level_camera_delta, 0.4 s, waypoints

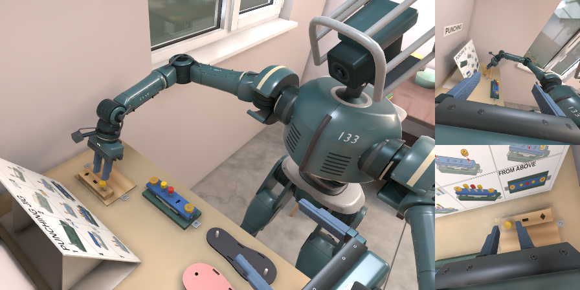R -303 679 606, -22 94 -28, -78 1 63, 35. L 113 338 208, -57 18 80, 76 -27 60, 110. Base. Camera 782, 6 66 75, 100 -9 0

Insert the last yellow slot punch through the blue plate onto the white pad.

R498544495500500500500 L500500500 B500500500
